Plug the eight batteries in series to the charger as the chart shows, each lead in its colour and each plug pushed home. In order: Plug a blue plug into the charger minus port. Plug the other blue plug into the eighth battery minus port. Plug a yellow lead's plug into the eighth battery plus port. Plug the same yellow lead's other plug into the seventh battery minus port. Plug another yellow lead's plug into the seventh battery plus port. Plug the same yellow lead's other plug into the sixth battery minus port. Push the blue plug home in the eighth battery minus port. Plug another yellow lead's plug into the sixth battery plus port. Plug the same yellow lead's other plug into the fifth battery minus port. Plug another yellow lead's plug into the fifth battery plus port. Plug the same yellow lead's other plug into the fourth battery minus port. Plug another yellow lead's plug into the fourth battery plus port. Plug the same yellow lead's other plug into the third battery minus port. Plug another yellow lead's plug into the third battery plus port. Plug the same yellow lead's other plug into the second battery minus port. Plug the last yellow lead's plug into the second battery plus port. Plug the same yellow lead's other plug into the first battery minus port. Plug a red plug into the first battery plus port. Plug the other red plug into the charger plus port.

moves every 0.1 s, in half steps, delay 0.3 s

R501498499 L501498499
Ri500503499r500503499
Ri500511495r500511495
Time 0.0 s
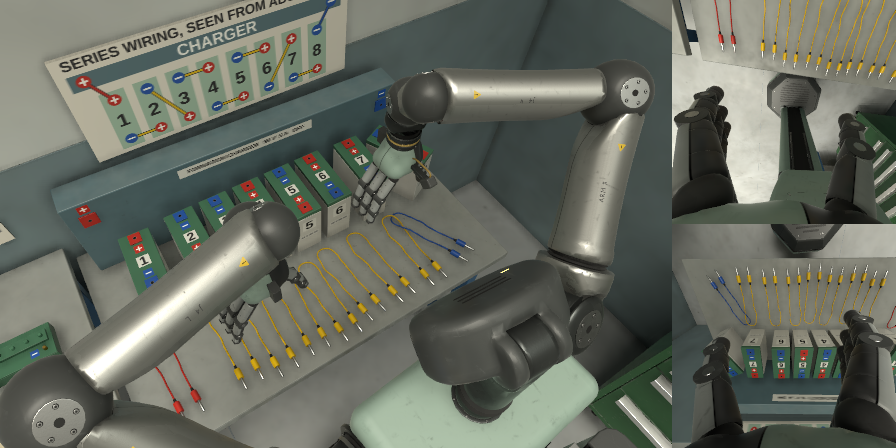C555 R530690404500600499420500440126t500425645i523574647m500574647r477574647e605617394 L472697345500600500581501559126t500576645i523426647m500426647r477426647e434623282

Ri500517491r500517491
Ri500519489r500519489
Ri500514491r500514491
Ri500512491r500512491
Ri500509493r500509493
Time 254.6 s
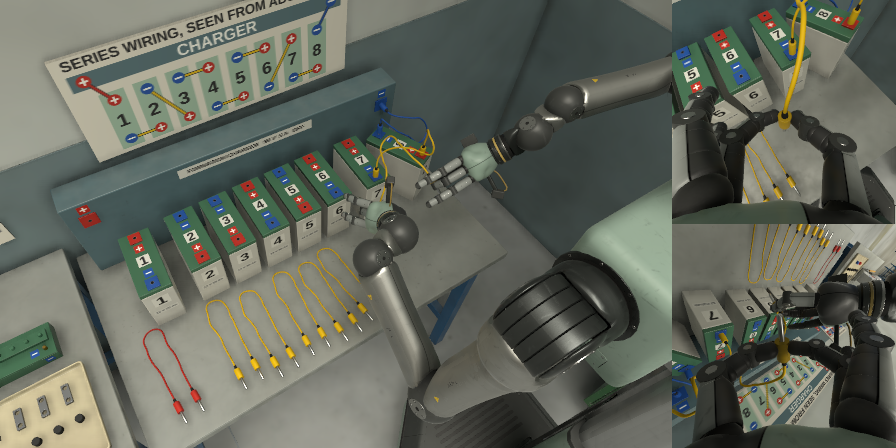C555 R557712427420559489468444423009t500485628i523578645m500511630r477578645e684657461 L528731427492566575599512500009t500515644i523422645m500488646r477422645e550731316

R504546534529498530500 L443488591510488501500e490490546
R503546535531498529500 L443494594511488502500e483486542
R500544535532500527500 L443498594511488502500e475480542
R500544533532502527500 L444500593511490502500e473474546
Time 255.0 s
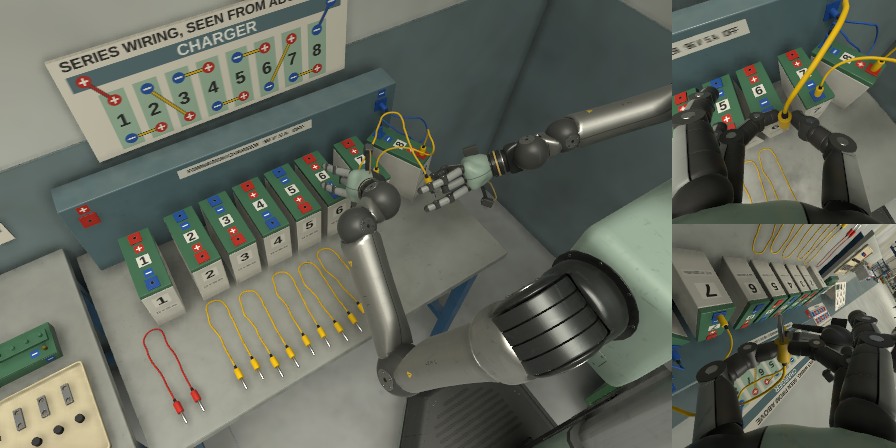C555 R557722435410543497482456412009t500485628i523578645m500511630r477578645e693669457 L515722445485561578599512510009t500515644i523422645m500488646r477422645e535725326

R500544533532502527500 L459504598510490501500e478470556
R503544532531504526500 L479508603509490502500e487470564
R503542532529506524500 L509514599506494503500e500472568
R501540531529506524500 L536520593e513474569
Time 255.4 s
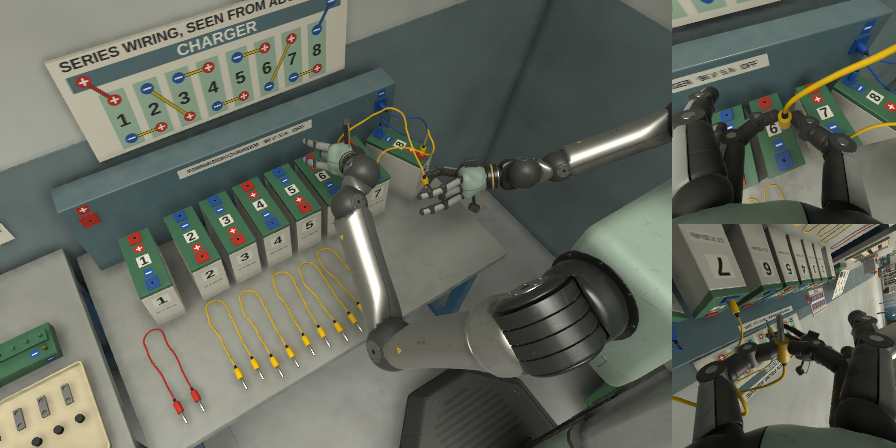C555 R557731443403524505489475404009t500485628i523578645m500511630r477578645e696681452 L503723466478556580598512518009t500515644i523422645m500488646r477422645e530721336

R501532525526506519500 L551524586e521476569
R502524515519506512500 L554526574e525478561
R500512506 L544528552e524484544
R500502500 L532528527e518492525
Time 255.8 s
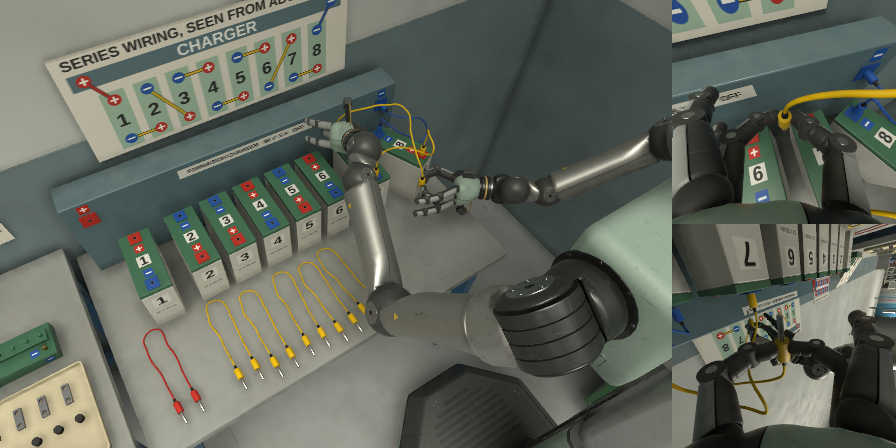C555 R558740451401505512488495401009t500485628i523578645m500511630r477578645e692692447 L506726487475553581597512521009t500515644i523422645m500488646r477422645e530715351

L517520508
R500498497500500500500
hold
hold
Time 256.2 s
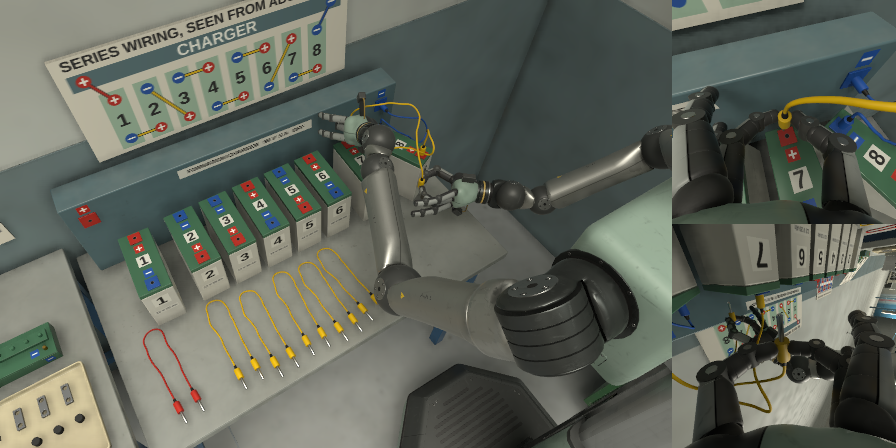C555 R558743453401501514486500401009t500485628i523578645m500511630r477578645e689696445 L514732497475553581597513522009t500515644i523422645m500488646r477422645e534711360

hold
hold
R499498499
hold
hold
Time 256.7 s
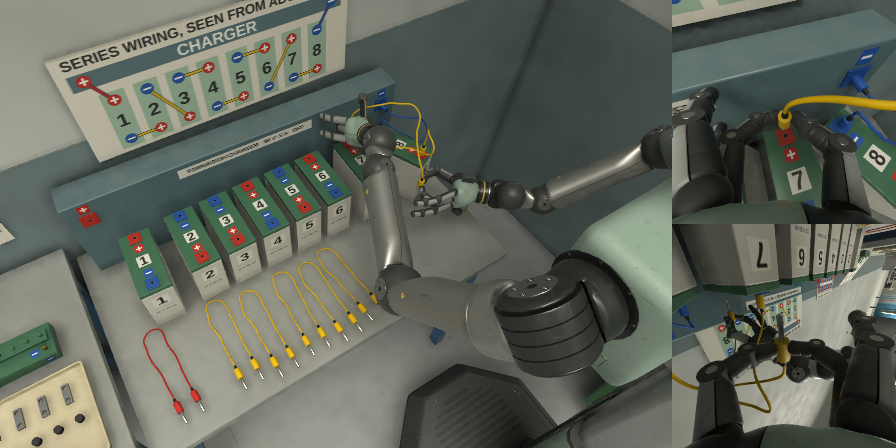C555 R558743453401501514486500401009t500485628i523578645m500511630r477578645e689696445 L514732497475553581597513522009t500515644i523422645m500488646r477422645e535712360

R500498497
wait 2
L501514496500498500500
L503528497499496499500
L503532497
L500524497
L498526496
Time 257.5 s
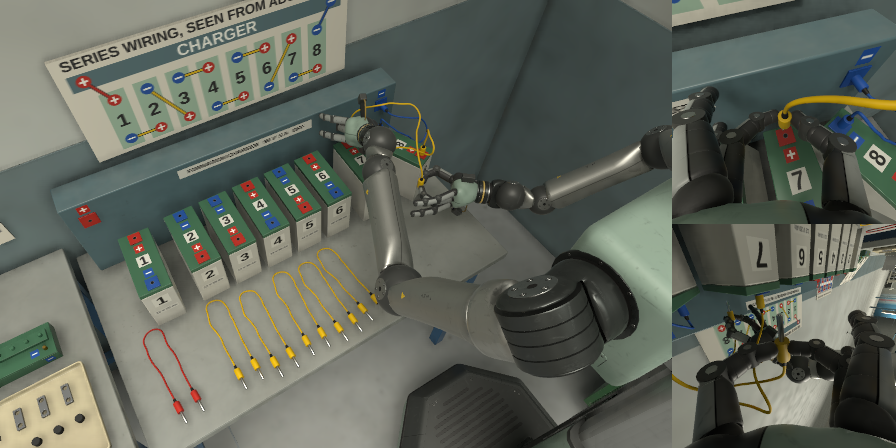C555 R558743453401501514486500401009t500485628i523578645m500511630r477578645e689696445 L514734497474553581597513522009t500515644i523422645m500488646r477422645e535712360

L498526496
L498532496
L496534496
L497540494
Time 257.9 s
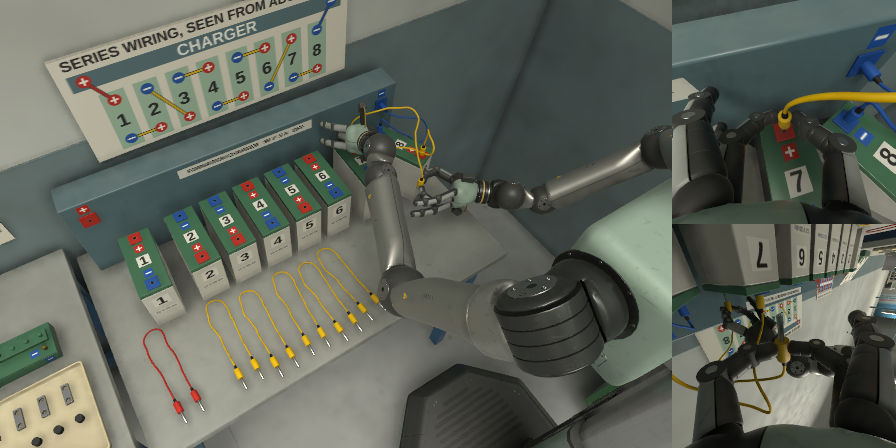C555 R558743453401501514486500401009t500485628i523578645m500511630r477578645e689696445 L514740497474554580596512523009t500515644i523422645m500488646r477422645e536713360

L498538496
L498534496
Rm500485491
hold
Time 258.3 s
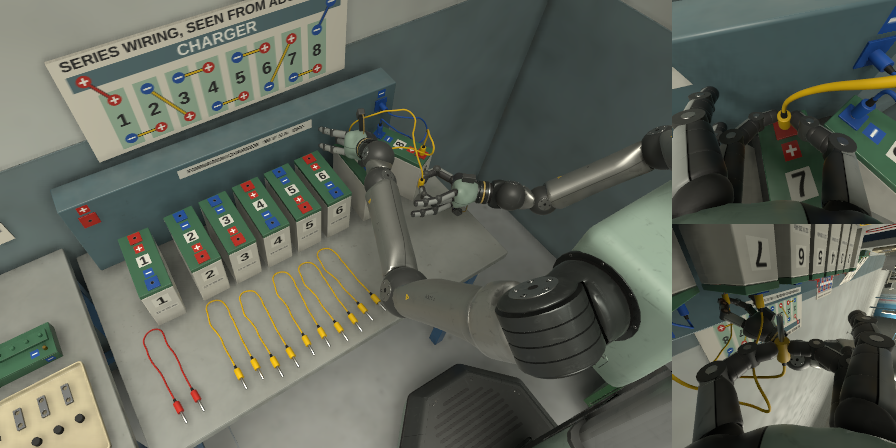C555 R558742452401500514486500401009t500485628i523578645m500511630r477578645e689696445 L514745497474552581596512523009t500515644i523422645m500488646r477422645e537713360

hold
L500508497t500490496m500517493e494496503
L500502497t500501500m500501500e493494505
L500502497m500500501
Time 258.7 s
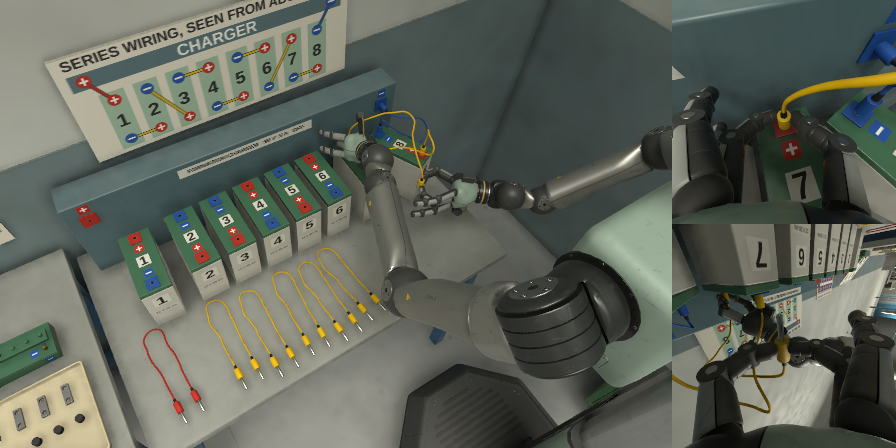C555 R558743452401501514486500401009t500485628i523578645m500511630r477578645e689696445 L514747497474552581596512523009t500514643i523422645m500488646r477422645e538713360

L501500496t500501500m500500499
L505490480t500501500m500500499
R497498494 L510476463t500499500m500502499
R482496484 L504466452500502500500t500503500m500499499
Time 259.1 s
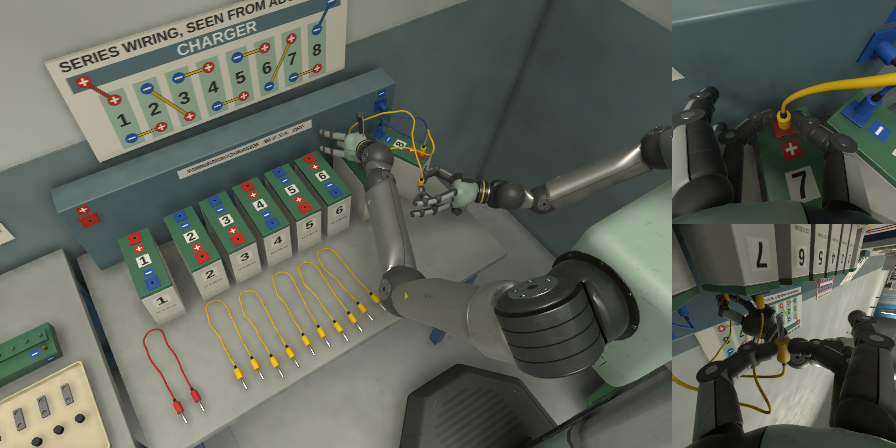C555 R558743453401501514486500401009t500485628i523578645m500511630r477578645e689696445 L514747497474553580596512523012t500516644i523422645m500486647r477422645e537713360

R464496475 L491462445t500505500i500492496m500495500r500492496
R448498468 L468460435499506499500t500505501i500487493m500493501r500486492
R442500465 L452458423496510496500t500504501i500486492r500484491e468508446
R451500468 L462462405496514496500i500487491r500487491e474512437
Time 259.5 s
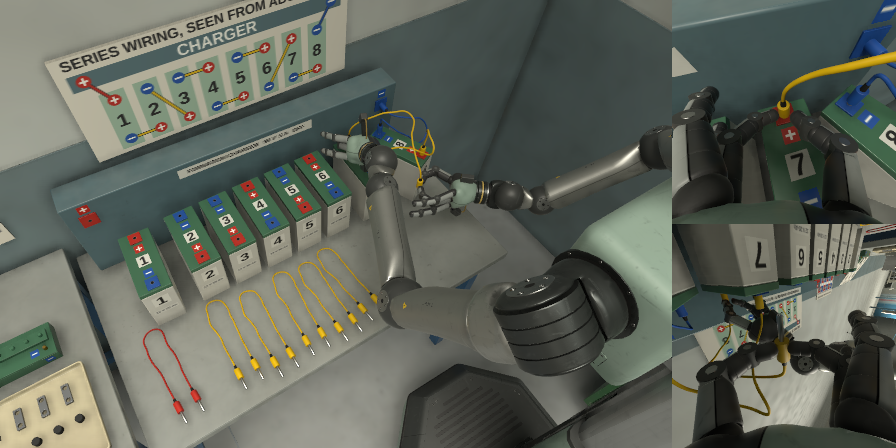C555 R556743452401501514486500401009t500485628i523578645m500511630r477578645e688697445 L515743491474554580597512523013t500516644i523422645m500486646r477422645e535716354

R462498473 L487466390496514496500t500502501i500489492r500488491e487518428
R482498484 L521476386494514495500i500492494r500495496e501522428
L542484387494514495500r500497497e509520429
L554490386494514495500i500496497r500496496e511518429
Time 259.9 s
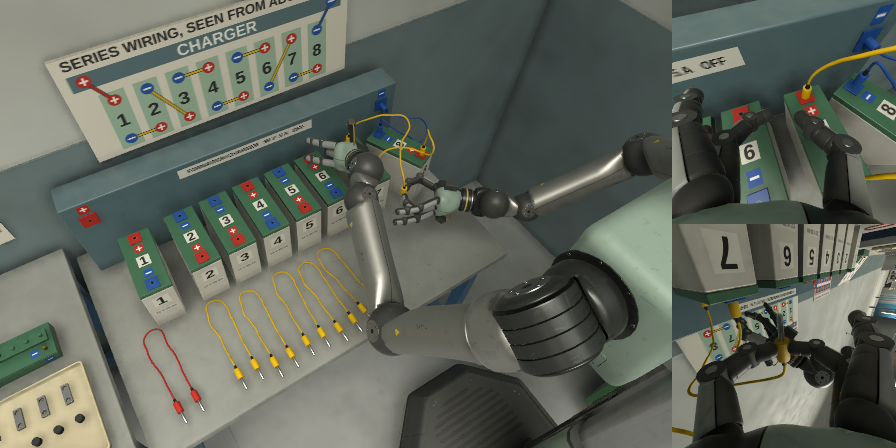C555 R545743445401500514486500401009t500485628i523578645m500511630r477578645e679701443 L508735475480556581598511516024t500521644i523408637m500480647r477405636e530719341

R503498500 L555492390494514495500r500496496e509512432
L568494403494514495500e508508439
L583496419494514495500i500499499
L596500450494514495500
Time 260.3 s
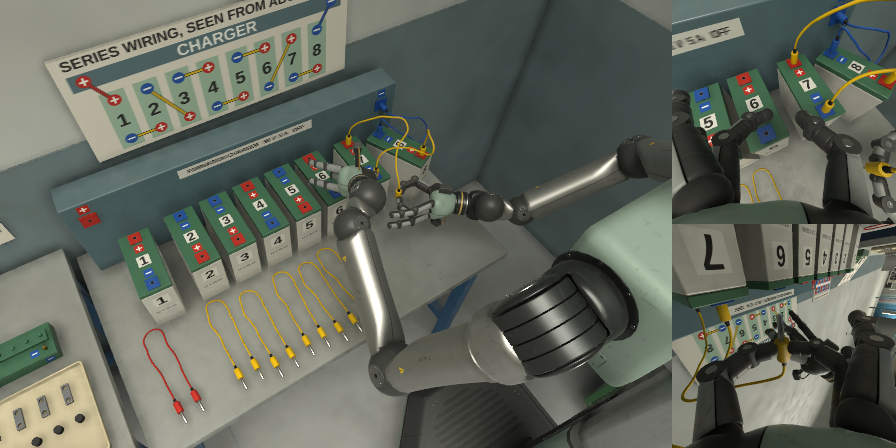C555 R542743443401501514486500401009t500485628i523578645m500511630r477578645e677702443 L515731451490559580599508507025t500522645i523400631m500480647r477402633e532724324

L598502479497514494500
L579502497497510494500
L557502501497506497500
L528500499499504499500
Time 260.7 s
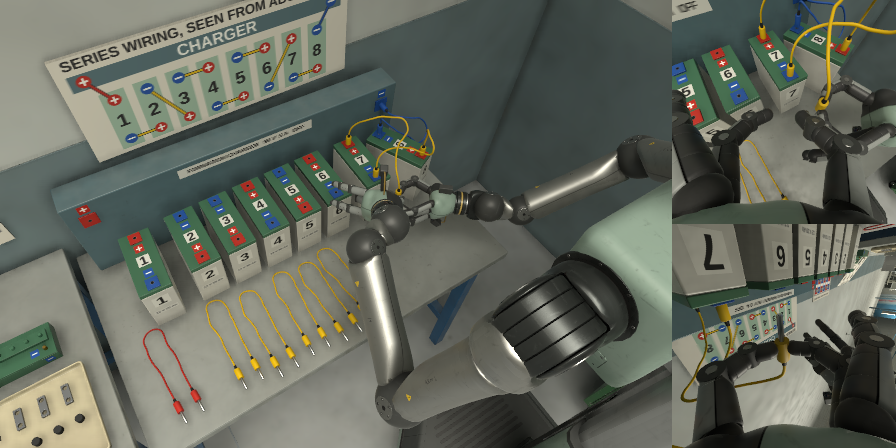C555 R542743443401501514486500401009t500485628i523578645m500511630r477578645e677702443 L532730433500562579600505497025t500522645i523398629m500480647r477398629e535726312

hold
hold
L501498499
hold
